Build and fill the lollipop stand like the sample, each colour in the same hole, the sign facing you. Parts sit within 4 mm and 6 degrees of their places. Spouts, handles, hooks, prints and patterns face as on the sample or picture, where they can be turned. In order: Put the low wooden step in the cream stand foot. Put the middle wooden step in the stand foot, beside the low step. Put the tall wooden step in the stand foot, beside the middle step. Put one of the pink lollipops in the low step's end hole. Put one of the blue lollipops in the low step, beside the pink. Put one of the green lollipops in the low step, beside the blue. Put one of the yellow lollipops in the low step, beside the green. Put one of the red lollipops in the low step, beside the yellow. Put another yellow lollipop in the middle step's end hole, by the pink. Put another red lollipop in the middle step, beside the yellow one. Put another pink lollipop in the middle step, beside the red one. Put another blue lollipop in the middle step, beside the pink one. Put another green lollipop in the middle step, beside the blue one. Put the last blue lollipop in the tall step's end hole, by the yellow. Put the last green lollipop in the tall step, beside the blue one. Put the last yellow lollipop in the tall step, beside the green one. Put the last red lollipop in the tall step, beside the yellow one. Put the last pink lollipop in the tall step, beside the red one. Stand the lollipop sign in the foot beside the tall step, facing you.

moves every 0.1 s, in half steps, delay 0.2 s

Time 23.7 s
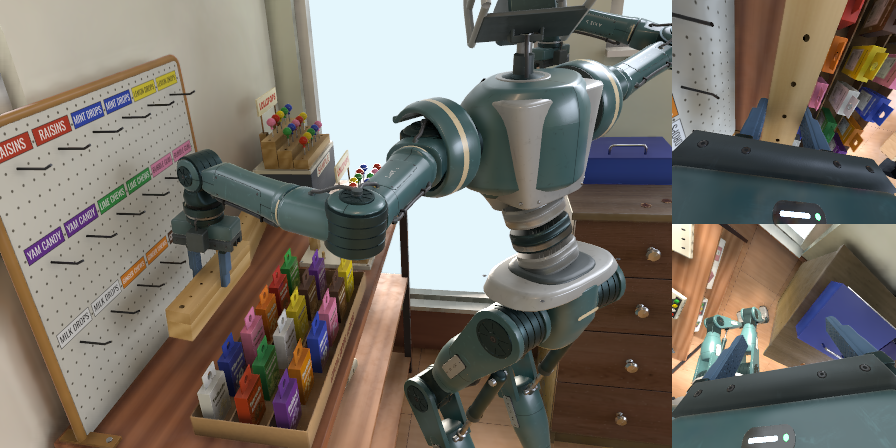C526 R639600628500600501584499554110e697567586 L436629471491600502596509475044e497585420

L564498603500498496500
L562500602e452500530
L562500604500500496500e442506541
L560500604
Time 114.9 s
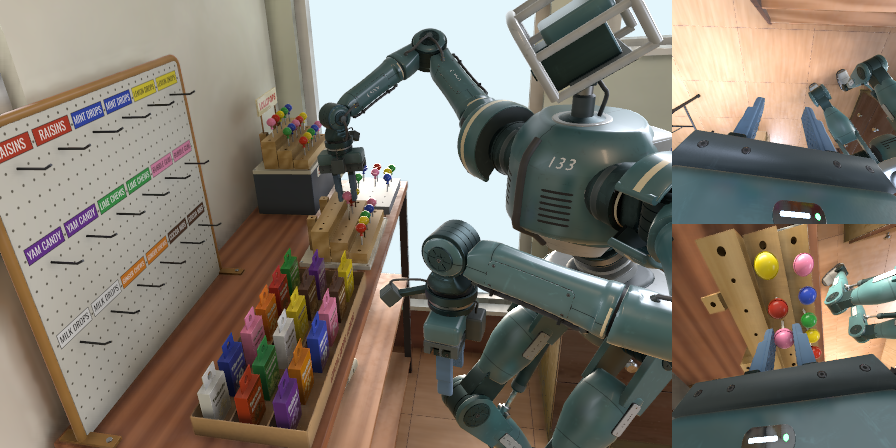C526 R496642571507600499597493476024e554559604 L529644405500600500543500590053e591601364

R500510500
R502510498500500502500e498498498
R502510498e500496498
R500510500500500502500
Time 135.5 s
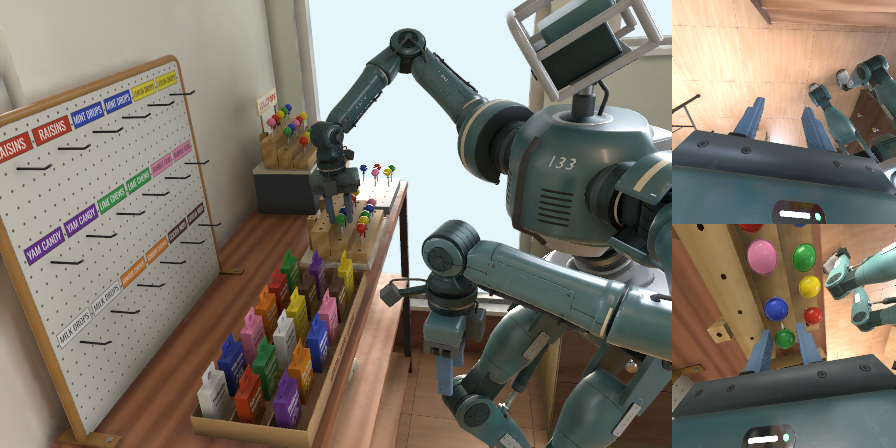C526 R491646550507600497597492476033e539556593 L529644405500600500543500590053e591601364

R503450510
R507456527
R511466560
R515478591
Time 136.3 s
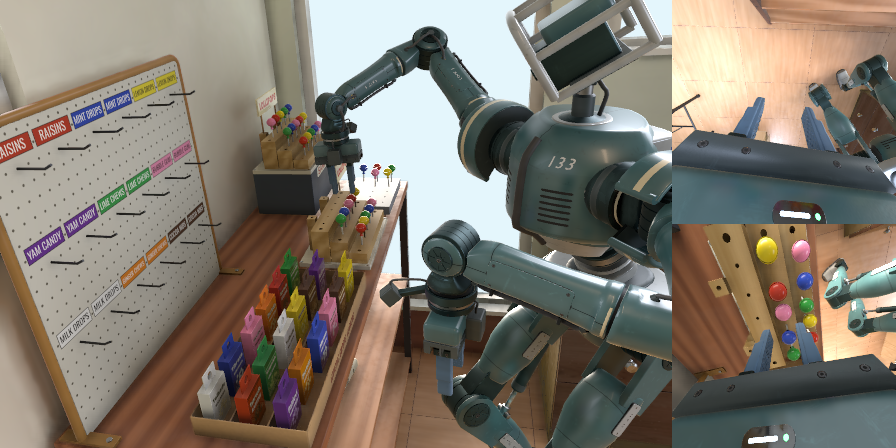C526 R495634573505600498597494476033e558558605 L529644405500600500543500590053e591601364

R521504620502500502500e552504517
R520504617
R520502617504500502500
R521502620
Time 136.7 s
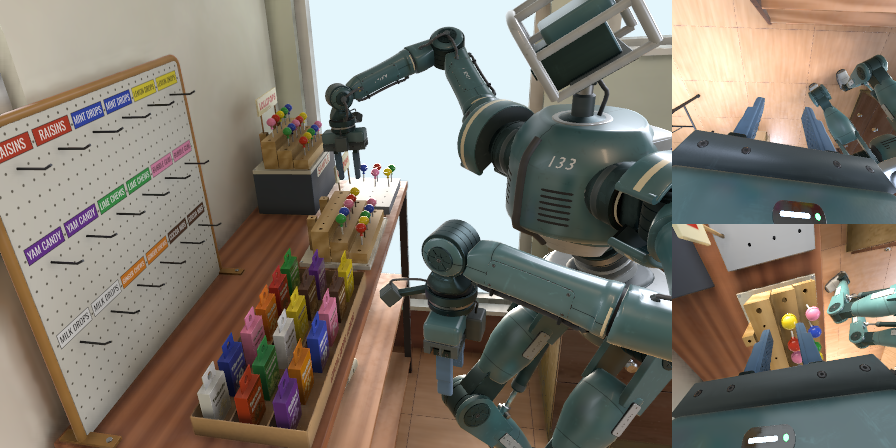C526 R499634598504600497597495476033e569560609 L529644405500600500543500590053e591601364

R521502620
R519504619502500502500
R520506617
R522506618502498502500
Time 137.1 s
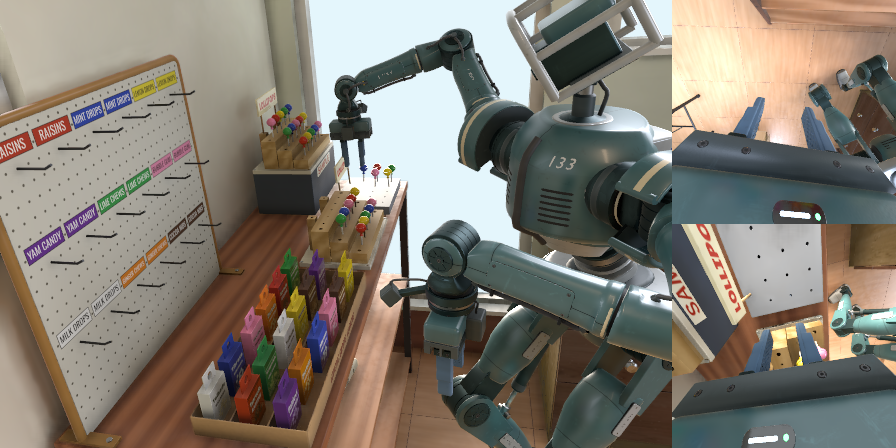C526 R504635622502600498597497476033e574562611 L529644405500600500543500590053e591601364

R520510615
R518516613504500502500
R517532605
R516544595
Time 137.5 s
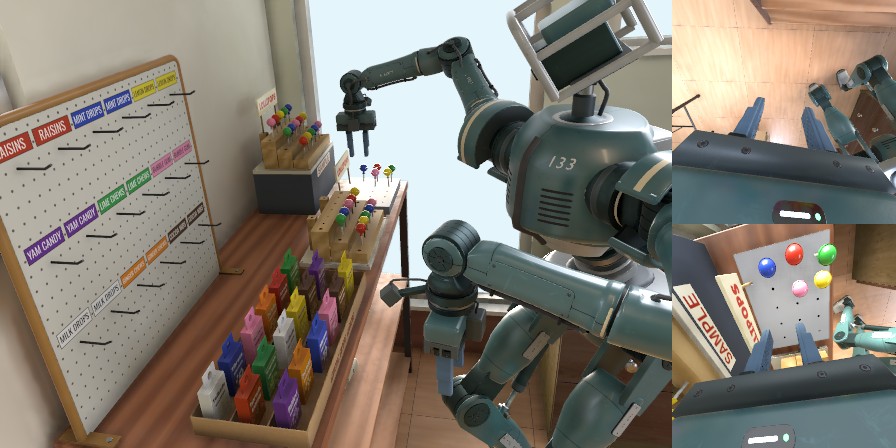C526 R508637647501600499597499476033e573568614 L529644405500600500543500590053e591601364

R510548562
R504544531
R501526510
hold
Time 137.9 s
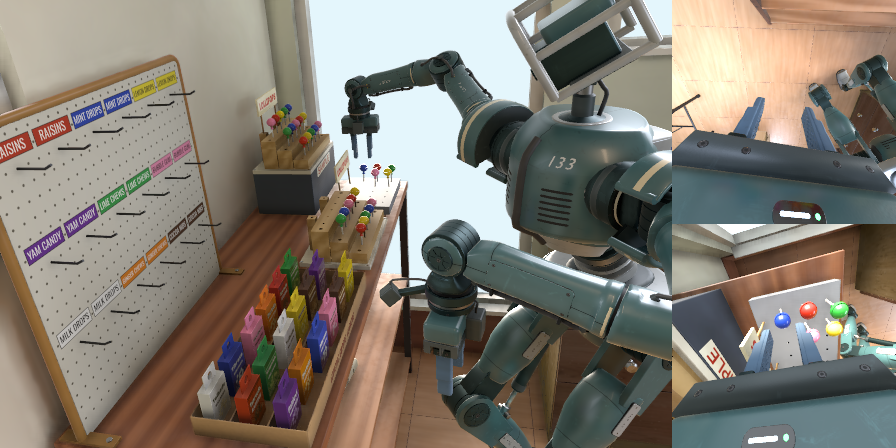C526 R510646661500600499597500476033e568576616 L529644405500600500543500590053e591601364

R498500500
hold
hold
hold
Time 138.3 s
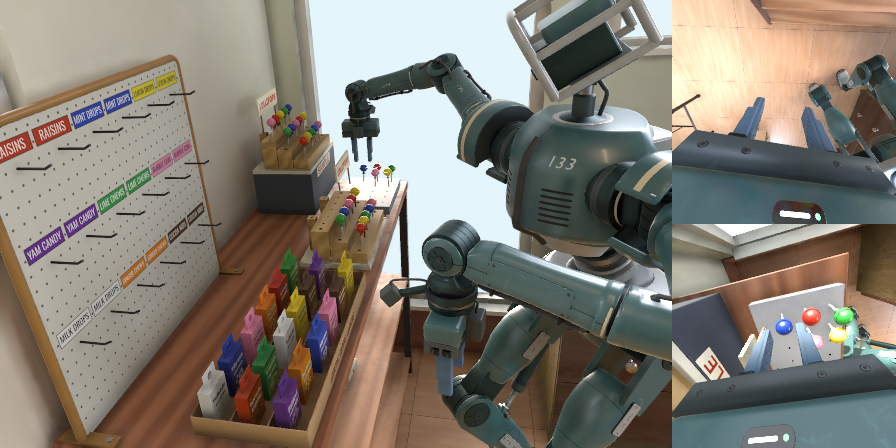C526 R510647661500600500597500476033e568577617 L529644405500600500543500590053e591601364

R500518498
R500536498
R498544498
R500538500
R500524500
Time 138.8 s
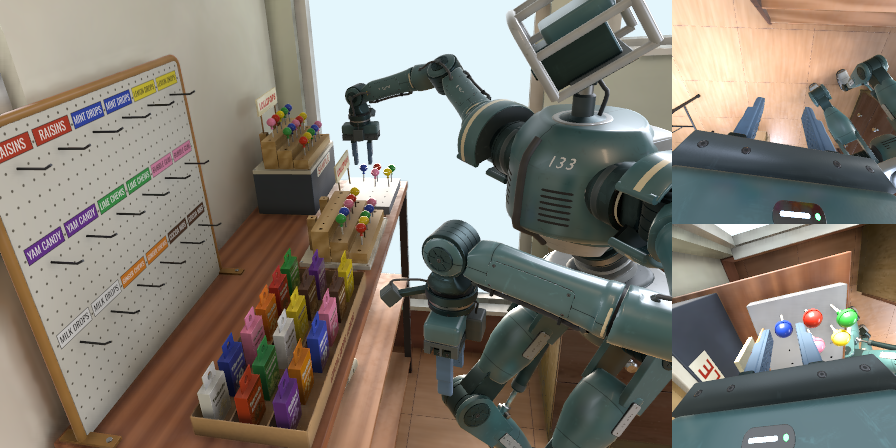C526 R510652661500600500597500476033e567579617 L529644405500600500543500590053e591601364

hold
hold
R500500500500500500489
hold
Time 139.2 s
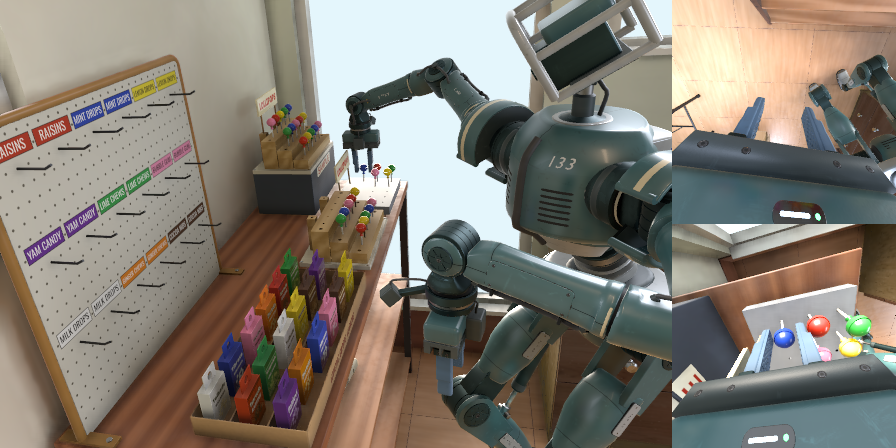C526 R510656661500600500597500476033e567580617 L529644405500600500543500590053e591601364

hold
hold
R500500500500500500496
hold
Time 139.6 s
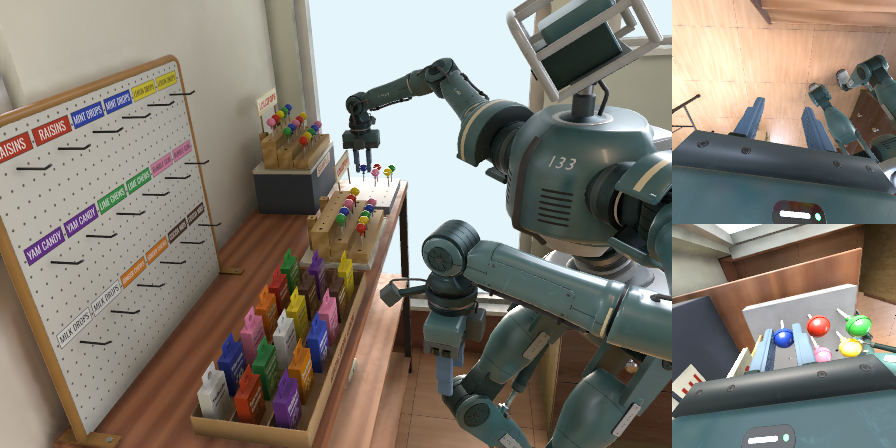C526 R510656661500600500597500476024e567580617 L529644405500600500543500590053e591601364

hold
R500480498
R502462498
R502454496
R501460492
R495462477
R487464458
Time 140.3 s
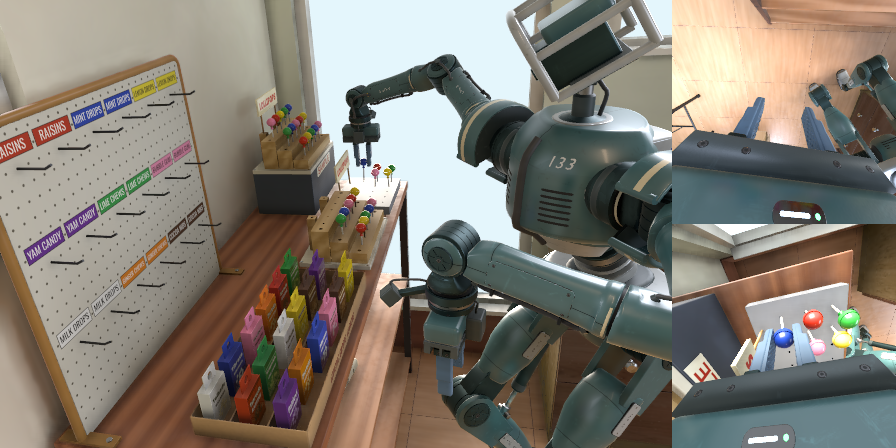C526 R510649660500600500597500476024e569576616 L529644405500600500543500590053e591601364

R480458435
R476454418498500498500
R473452410
R471454406496500498500
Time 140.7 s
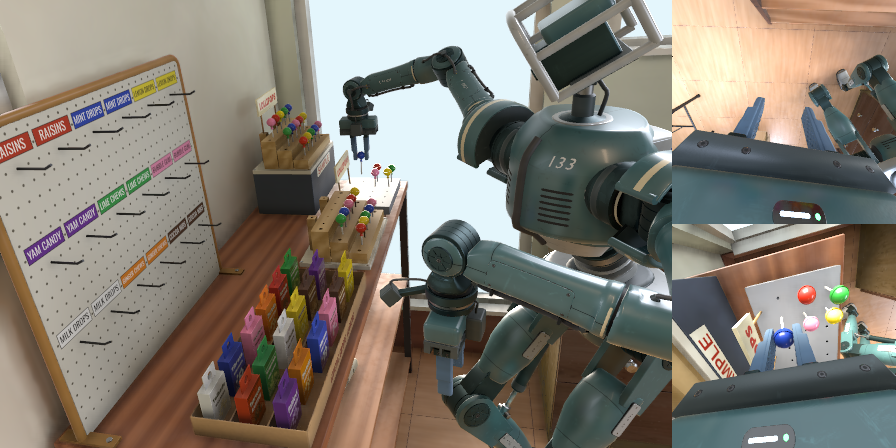C526 R507639647501600500597499476024e571569614 L529644405500600500543500590053e591601364

R470458404
R470462402498500498500
R470468400498500498500
R468472399496500498500
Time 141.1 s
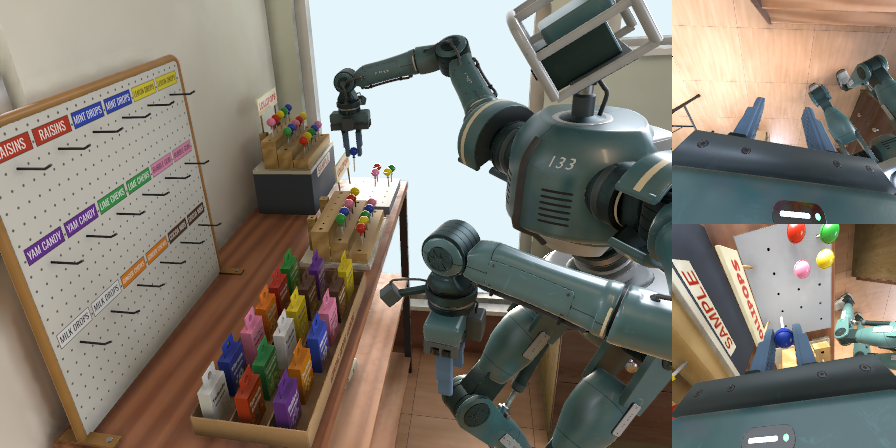C526 R500630627503600499597497476024e571563611 L529644405500600500543500590053e591601364

R468480397496500498500
R469488395
R470498400498502498500
R473510412
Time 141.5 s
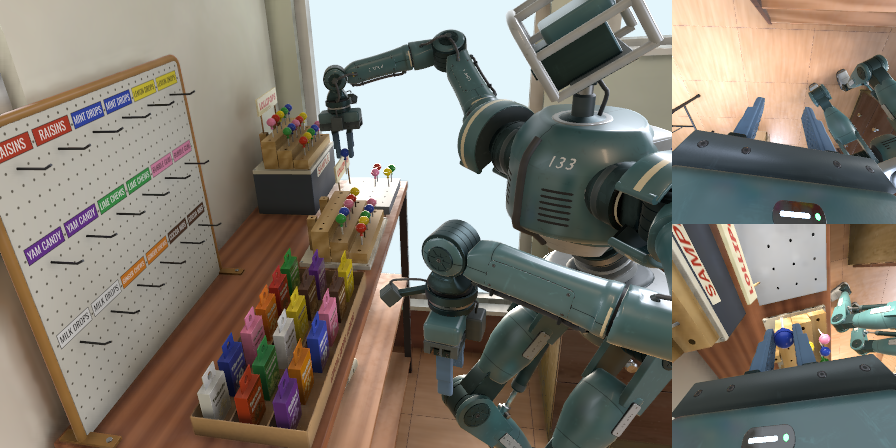C526 R494626605505600498597495476024e566561609 L529644405500600499543500590053e591601364

R479522439498500498500
R488528466
R496520485
R499508496
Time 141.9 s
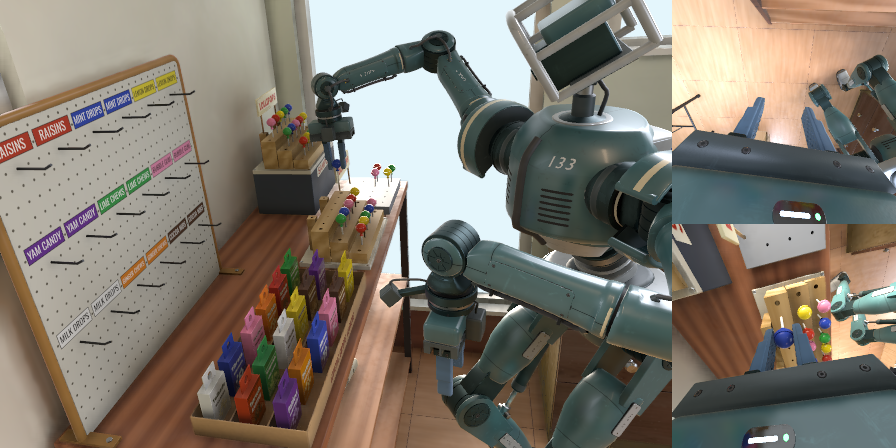C526 R490629592506600498597493476024e559562607 L529644405500600500543500590053e591601364

hold
hold
hold
hold
R500502502
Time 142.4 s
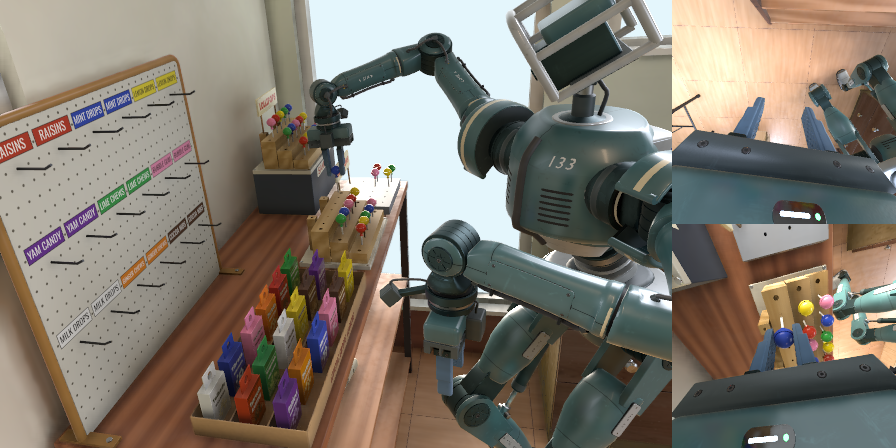C526 R490631591506600497597493476024e558562608 L529644405500600500543500590053e591601364

R500506502
R500510502
R500512502
R500512500
R502512500
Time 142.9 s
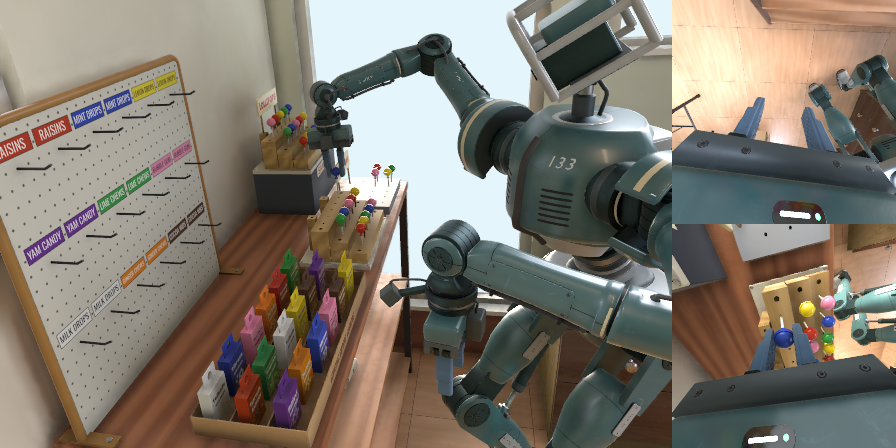C526 R489633591506600497597493476024e558563608 L529644405500600500543500590053e591601364

R502512500
R500512500
R498510500
R500510500
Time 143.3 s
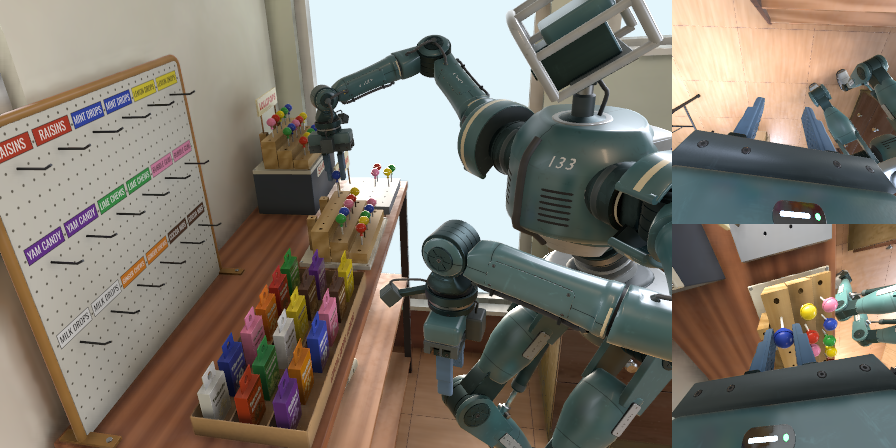C526 R490635591506600497597493476024e558564608 L529644405500600500543500590053e591601364

R500510500e499496496
R500510500
R500510500502500500500
R500510500
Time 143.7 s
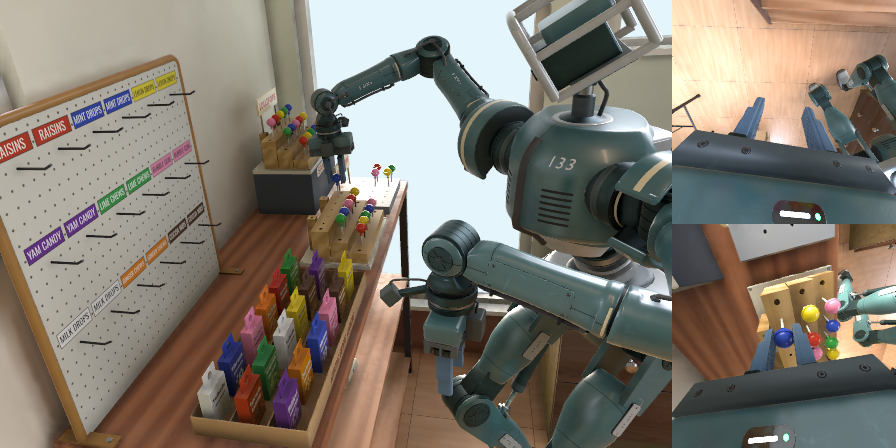C526 R490637591506600497597493476024e557564608 L529644405500600500543500590053e591601364

R500512500
R500510500
hold
hold
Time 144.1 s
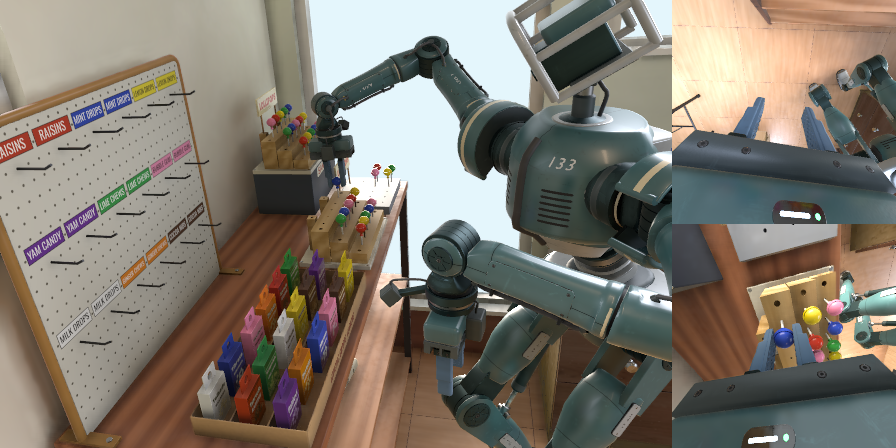C526 R490640591506600498597494476024e557564608 L529644405500600500543500590053e591601364

R500500500
hold
R500500500500500500510
R500500500500500500509
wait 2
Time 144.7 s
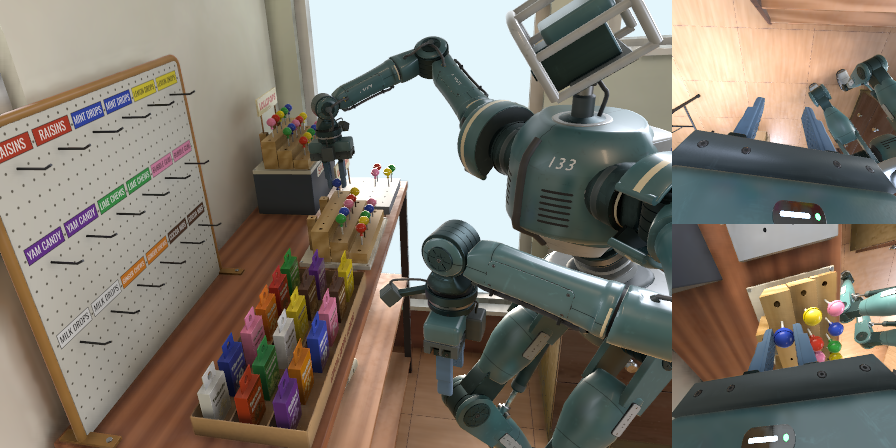C526 R490640591506600498597494476033e557564608 L529644405500600500543500590053e591601364

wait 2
R500478500
R502458502
R507448511
R515452524
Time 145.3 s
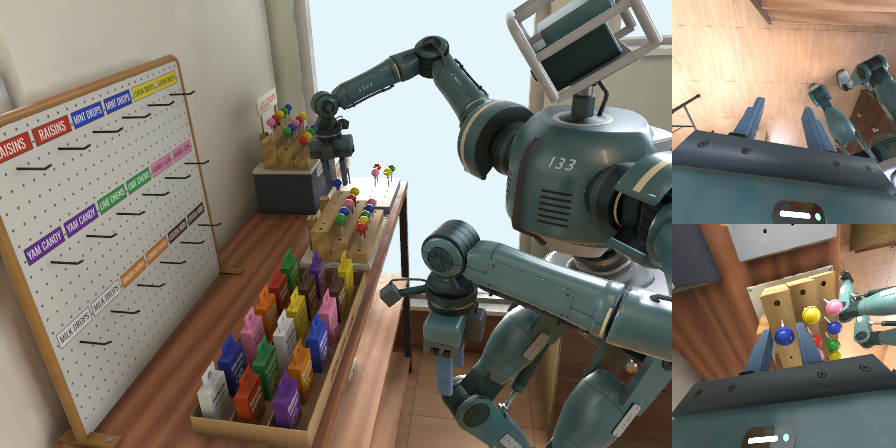C526 R490635592506600498597494476033e558563608 L529644405500600500543500590053e591601364

R534468551500500502500
R551486575
R561502590502500502500
R563510594
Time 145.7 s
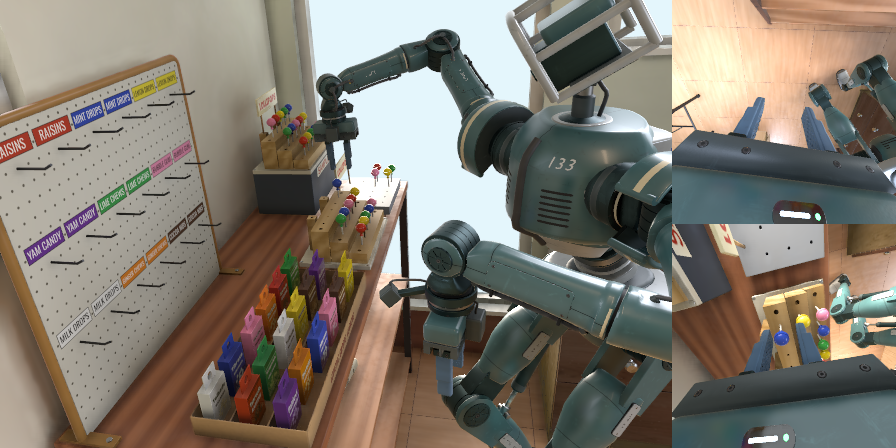C526 R496628601505600498597495476033e567560609 L529644405500600500543500590053e591601364

R563518594502500502500
R563522592
R563528592502500502500
R561530592
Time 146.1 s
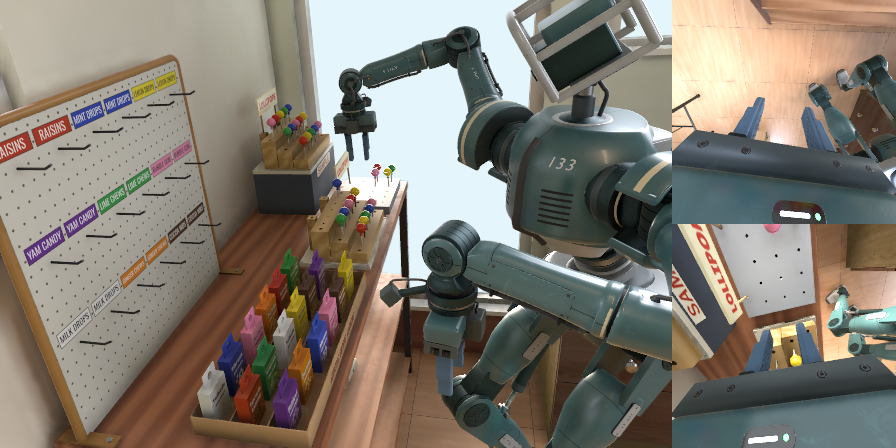C526 R511632624503600499597497476033e580561610 L529644405500600500543500590053e591601364

R559534590502500502500
R559540590
R558542586502500502500
R553542579
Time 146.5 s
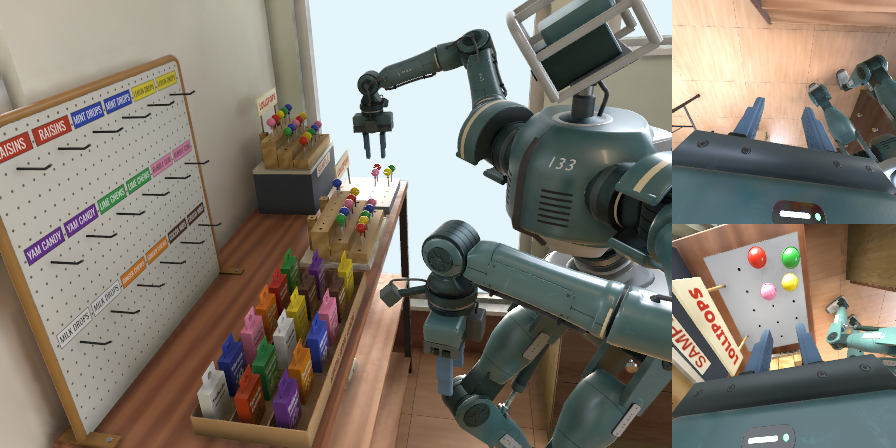C526 R524640643501600499597499476033e587564612 L529644405500600500543500590053e591601364

R539536559
R525530539502500500500
R512516518
hold
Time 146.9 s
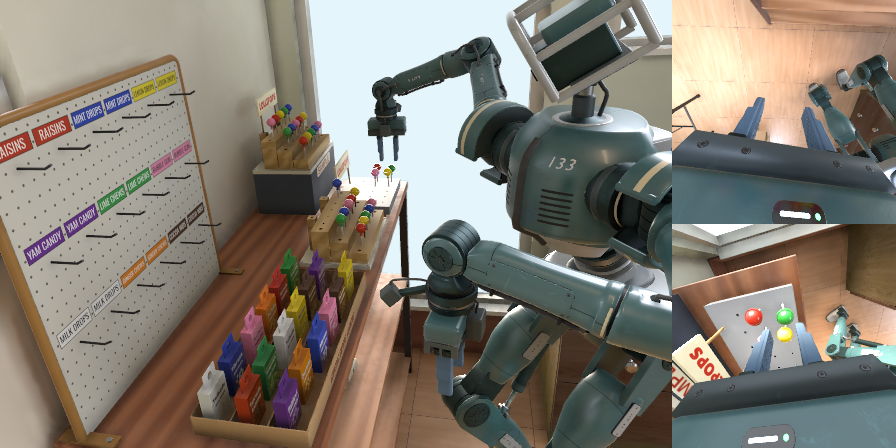C526 R531647654500600499597500476033e589569614 L529644405500600500543500590053e591601364

hold
hold
R500516502
R502534502
R502544500500498500500
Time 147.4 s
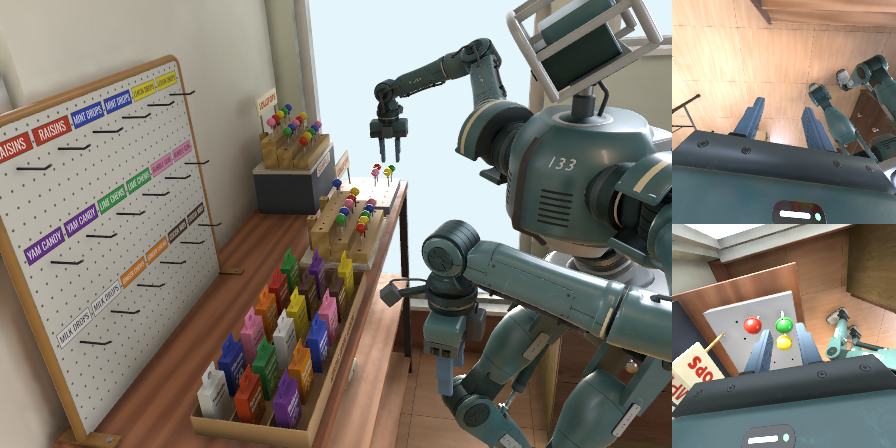C526 R531648654500600500597500475033e589569614 L529644405500600500543500590053e591601364

R500538500
R500522500
hold
hold
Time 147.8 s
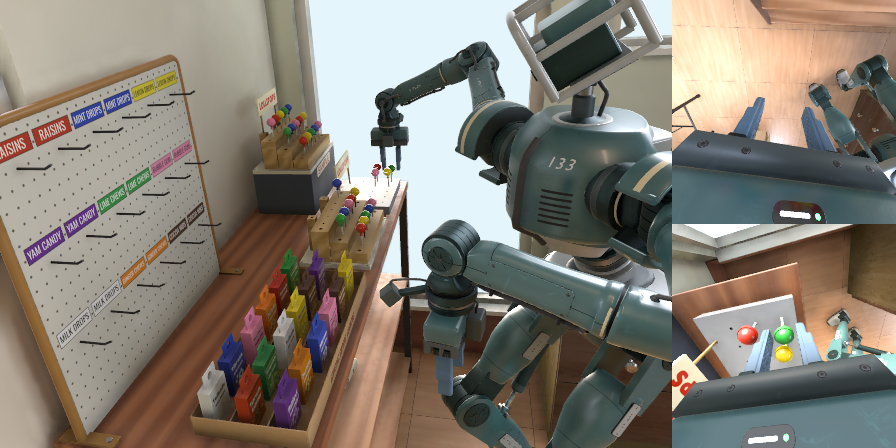C526 R532656655500600500597500476033e588572615 L529644405500600500543500590053e591601364

R500500500500500500489
hold
hold
hold
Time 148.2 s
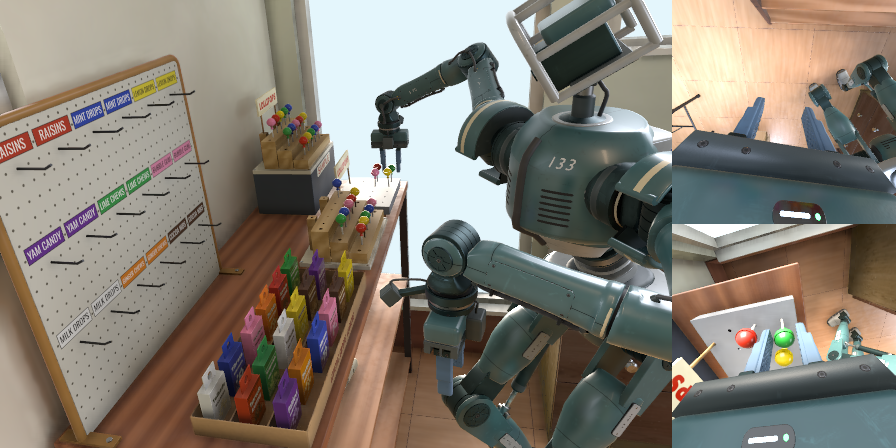C526 R532656655500600500597500476027e588572615 L529644405500600500543500590053e591601364

hold
R500500498500500500496
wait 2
R500480496
R501456494
R500426496
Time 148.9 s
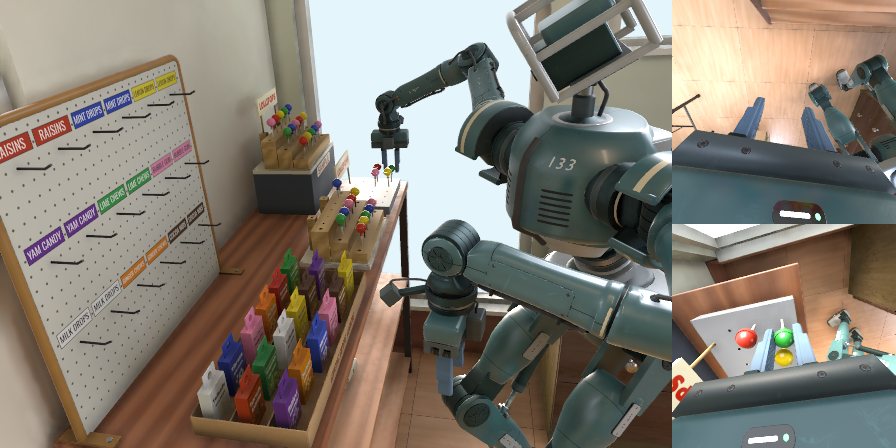C526 R532655654500600500597500476025e588571615 L529644405500600500543500590053e591601364

R500406498
R500392498
R499390496
R494390487
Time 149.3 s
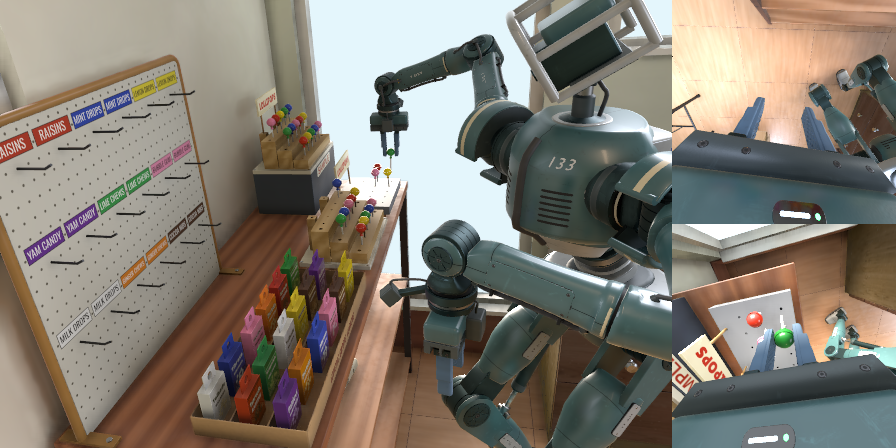C526 R532636653500600500597500476025e591565611 L529644405500600500543500590053e591601364

R485394476498502500500
R473406456
R463420439
R455444422498500498500e491486491
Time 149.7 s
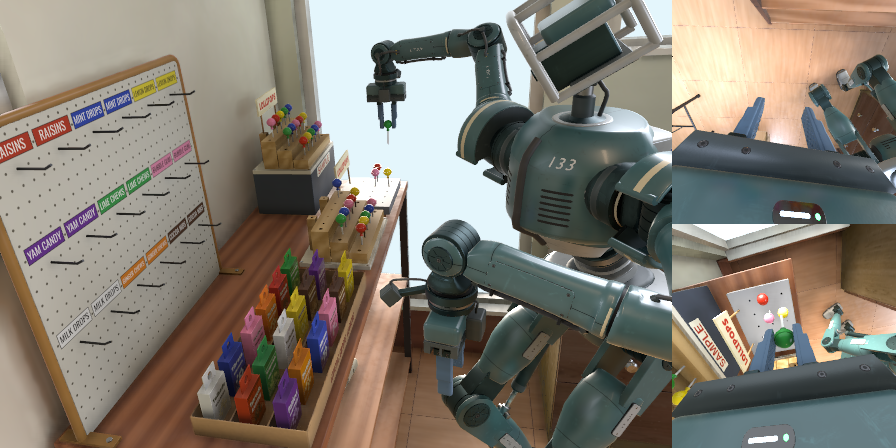C526 R528612646500600500597500476025e591557607 L529644405500600500543500590053e591601364

R449464411e488498501
R443484404e483510510
R443496404498500500500e475504507
R444504402496500500500
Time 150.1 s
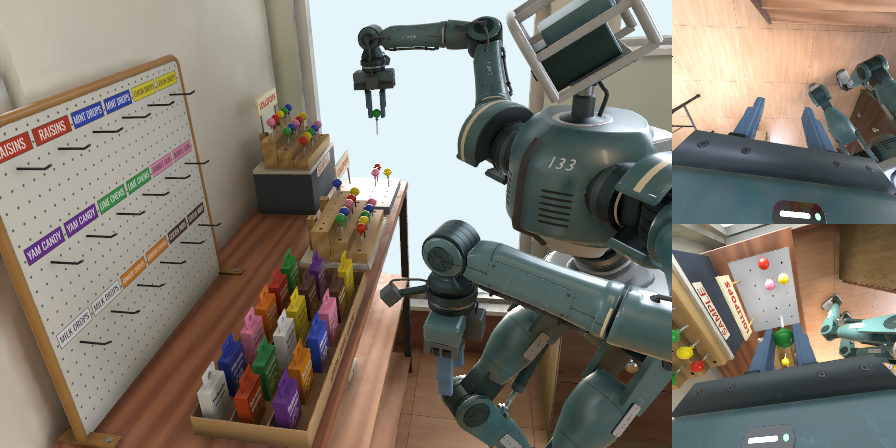C526 R519606630501600499597499476025e588555606 L529644405500600500543500590053e591601364

R441506404
R439510404496500500500
R441512404
R439516406496500500500
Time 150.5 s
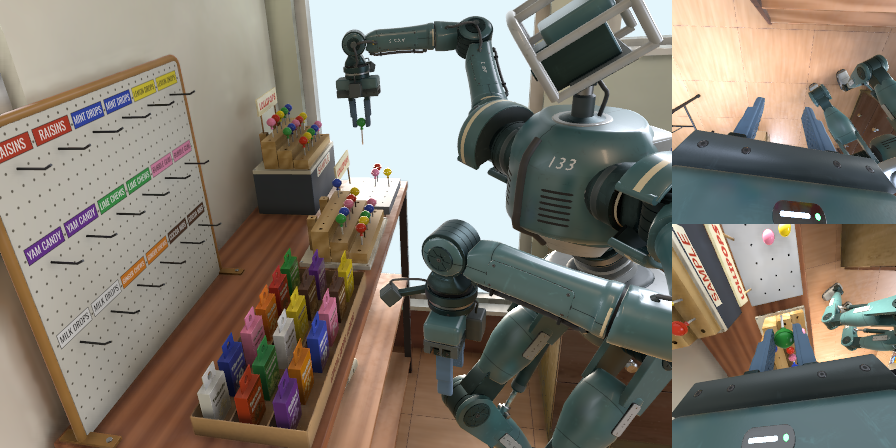C526 R505607607503600497597497476025e580554606 L529644405500600499543500590053e591601364

R439522410496500498500e433492486
R440536416496502498500
R445550425496502500500
R459570442496500500500
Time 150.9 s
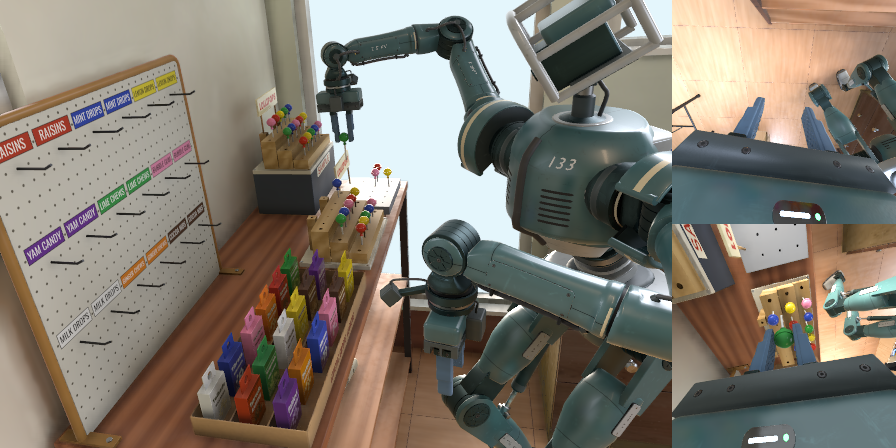C526 R494612591504600496597495476025e566553603 L529644405500600500543500590053e591601364

R472584464
R486574482
R493554493
R498526500
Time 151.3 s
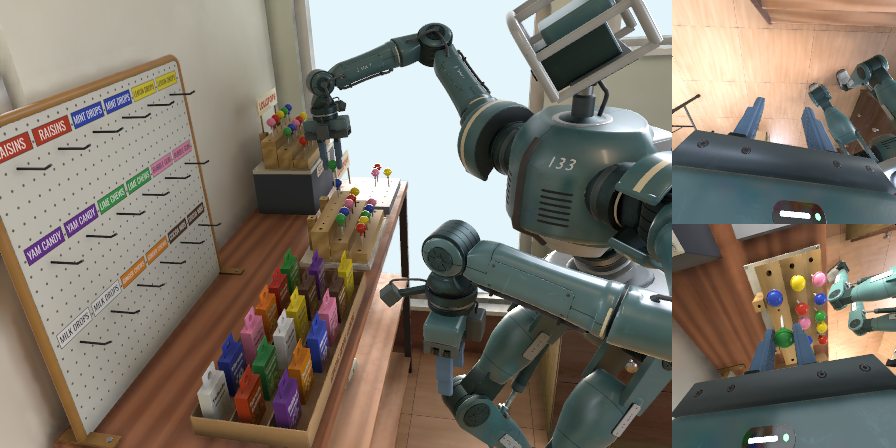C526 R487628581505600494597494476025e556557603 L528644405500600500543500590053e591601364

R500510502
hold
hold
hold
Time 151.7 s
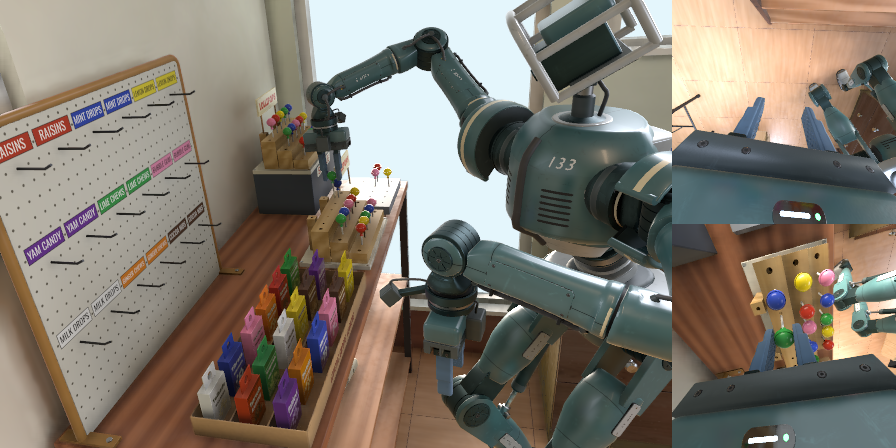C526 R487630582505600494597494476025e555558604 L529644405500600500543500590053e591601364

R500504500
R500508500e498498498
R500512500e498498498
R500512500
R500512500
R500512500
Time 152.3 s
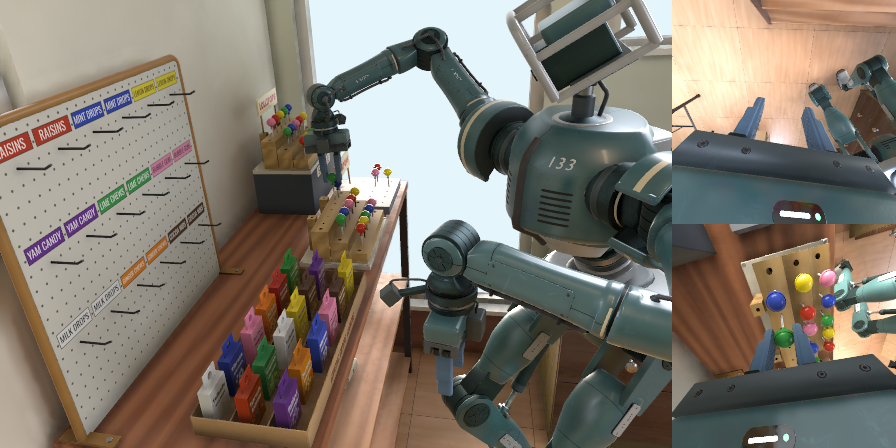C526 R487632582505600494597494476025e554558603 L529644405500600500543500590053e591601364

R500512500
R502512500
R502512500
R500510500
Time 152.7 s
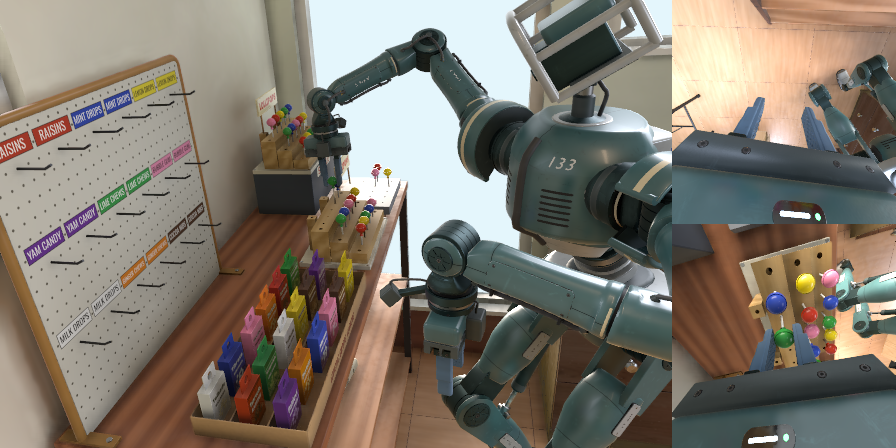C526 R487635582505600494597494476025e554559604 L529644405500600500543500590053e591601364

R500510500
R500510502498500500500
R500510502
R500510500500500502500
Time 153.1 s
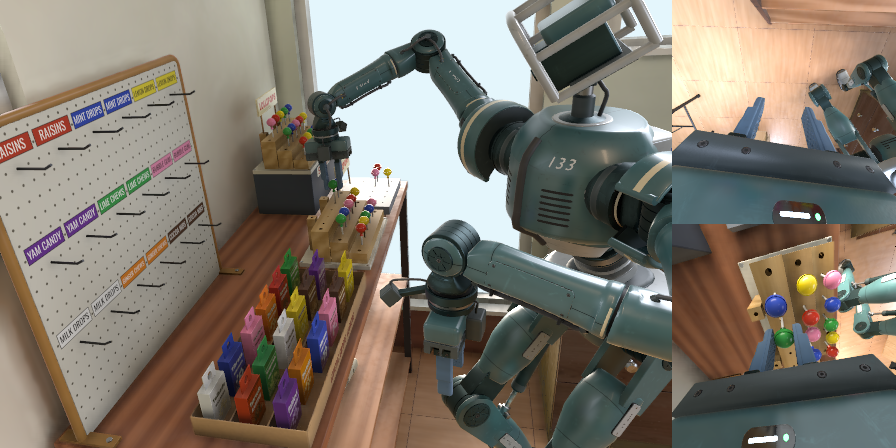C526 R487637582505600494597494476025e554560604 L529644405500600500543500590053e591601364

R502510500
R500510500
hold
R500502500
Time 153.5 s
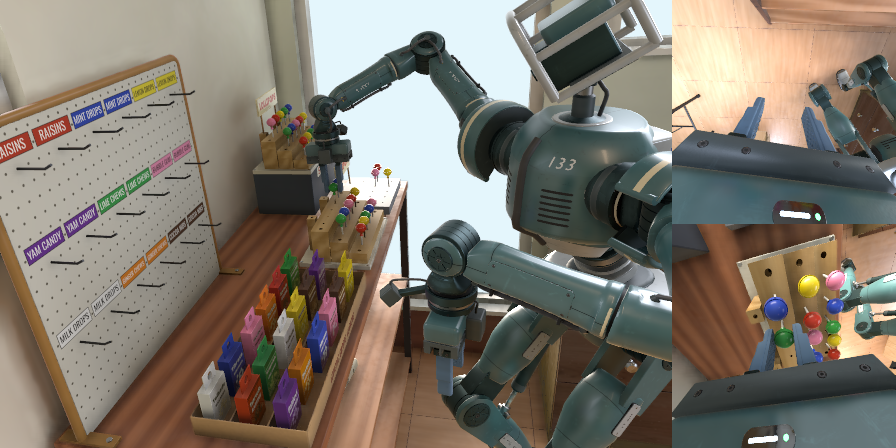C526 R487639582504600494597495476025e554561605 L529644405500600500543500590053e591601364

hold
hold
R500502500500500500510
R500502500500500500508
R500500500
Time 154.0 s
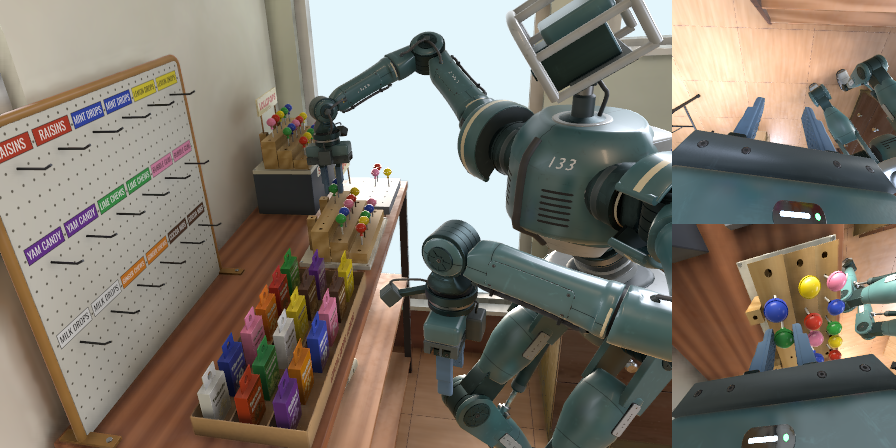C526 R487640582504600494597495476026e554561605 L529644405500600500543500590053e591601364

hold
hold
hold
R500480500
R500462502
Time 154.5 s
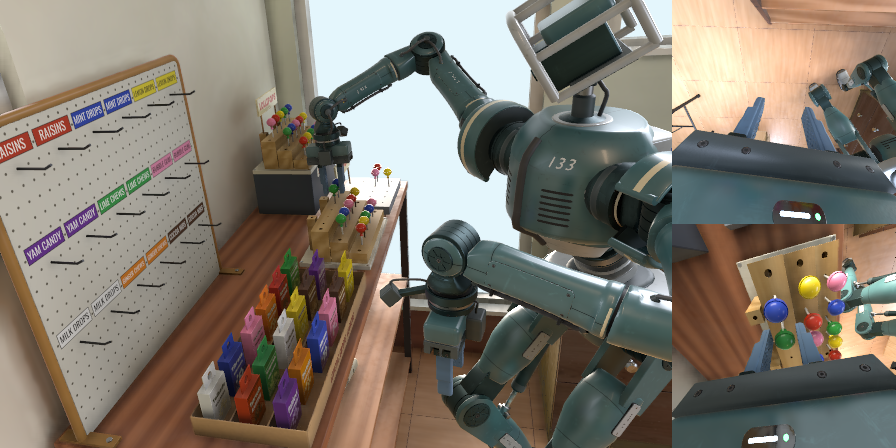C526 R487640582504600494597495476033e554561605 L529644405500600500543500590053e591601364

R505450509
R512450520
R527460544
R542474568502500500500
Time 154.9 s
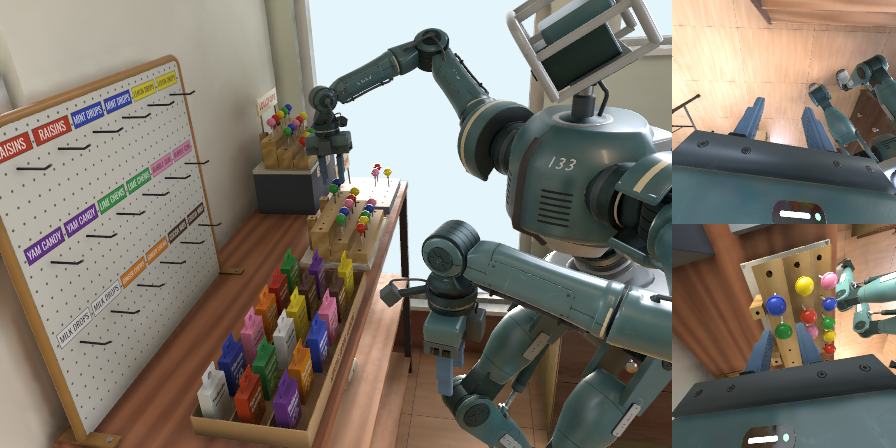C526 R488631584504600494597495476033e557558604 L529644405500600500543500590053e591601364

R554488585
R557496590504500500500e565492508
R559504592504498500500e562492504
R559508592504498500500
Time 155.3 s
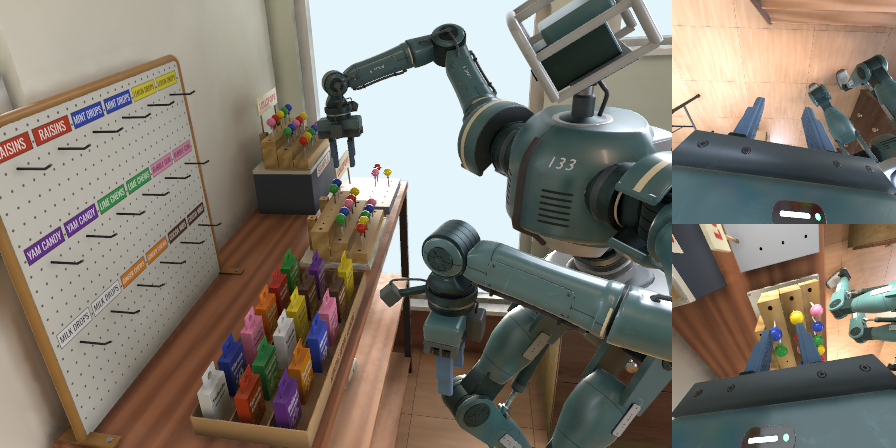C526 R500627603503600495597496476033e570557607 L529644405500600500543500590053e591601364

R557512592504500500500
R557516594504500500500
R557520592504500502500
R555524590
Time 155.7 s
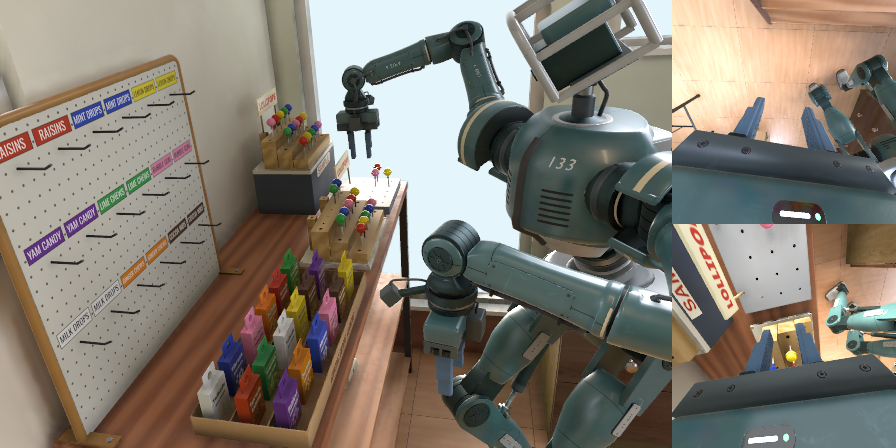C526 R512630622501600497597498476033e581557608 L529644405500600500543500590053e591601364

R554530587504500500500
R554538585
R547548574504500500500
R538556563
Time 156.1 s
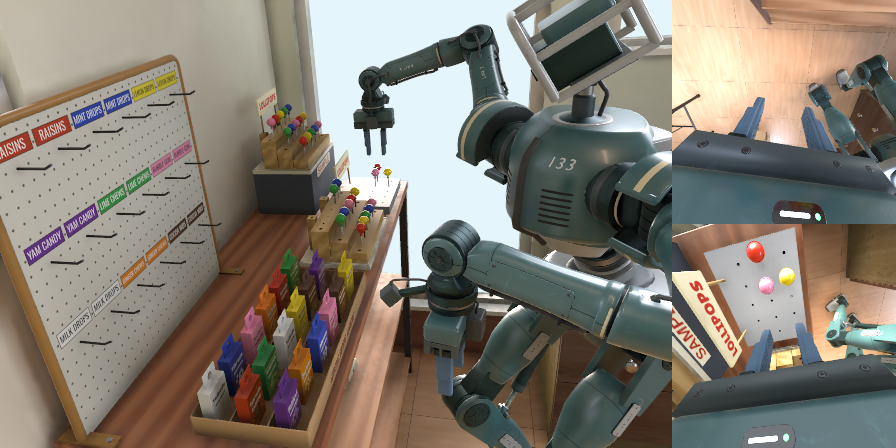C526 R522636638500600499597499476033e588561610 L529644405500600500543500590053e591601364

R525554541
R512542520
R503522504
R500508500
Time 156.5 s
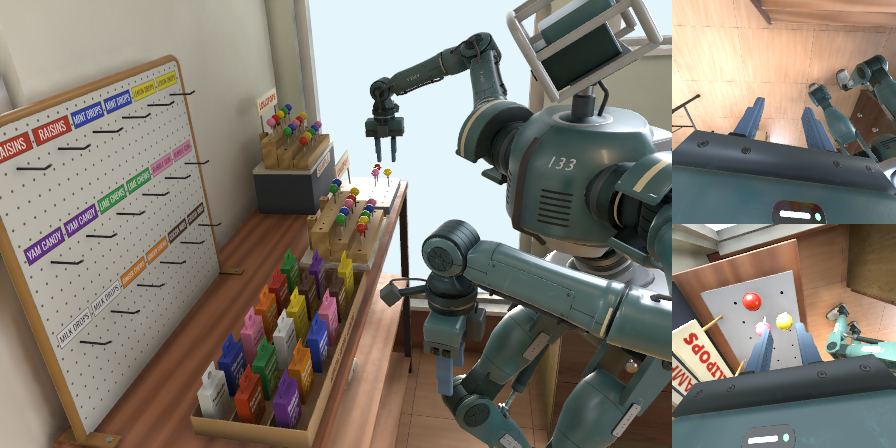C526 R528647648500600500597500476033e589566612 L529644405500600500543500590053e591601364

hold
R500500500
R500502500
R502518498
R502536498
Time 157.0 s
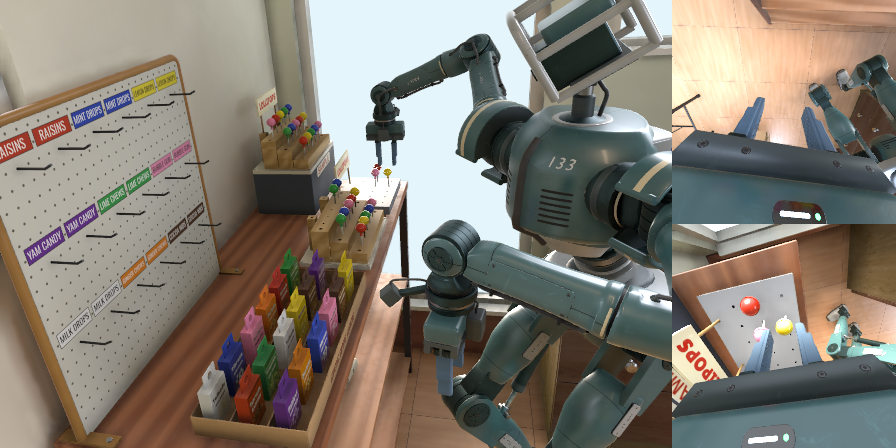C526 R528647648500600500597500476033e588566613 L529644405500600500543500590053e591601364

R502542498
R502538500
R500524498
hold
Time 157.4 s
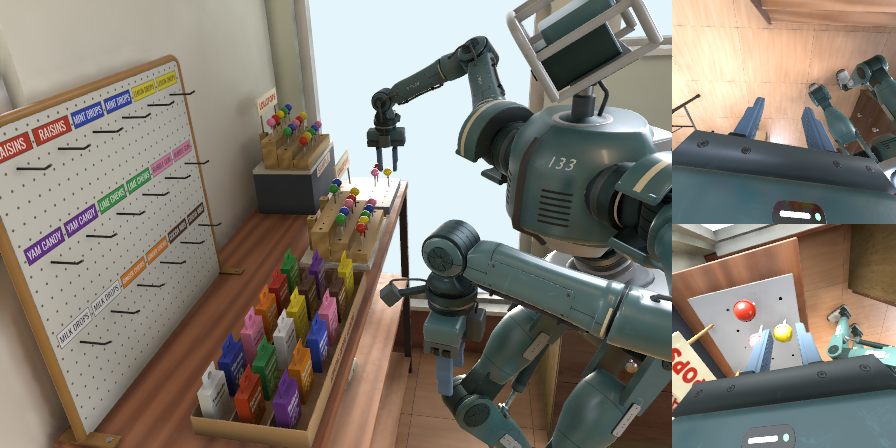C526 R529654647500600500597500476033e587568614 L529644405500600500543500590053e591601364

R500500500
R502500500500498500489
hold
R500500500
